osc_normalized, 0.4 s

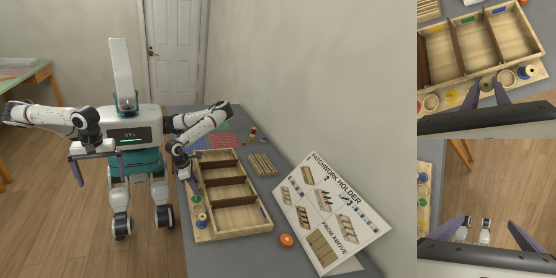R 430 -95 225, 0 0 -100, 0 -100 0, 128. L 404 284 64, 10 40 -91, 97 -23 0, 35. Base. Camera 1092 82 803, -80 27 -53, 28 96 7

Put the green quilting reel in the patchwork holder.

[0.000, 0.000, 0.000, 0.000, 0.000, 0.000, -1.00, 0.002, 0.002, -0.045, 0.000, 0.000, 0.000, 0.99, 0.000, 0.000, 0.000]
